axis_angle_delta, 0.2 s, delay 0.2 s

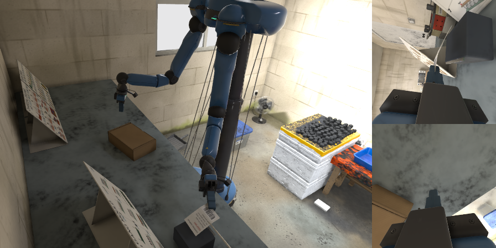R 576 -177 946, 9 -7 -99, -26 -96 4, 0. L 305 723 974, 27 95 -14, -4 -13 -99, 0. Base. Camera 648 1291 1739, -29 -80 -52, -95 30 8

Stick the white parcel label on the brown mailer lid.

right position: 0.2 1.7 0.6; rotation: 0.44 0.09 0.89 4.5
left position: 2.8 -4.2 0.0; rotation: 0.28 0.13 -0.95 3.7; gripper: 0.0
base: 0.0 0.0 0.0
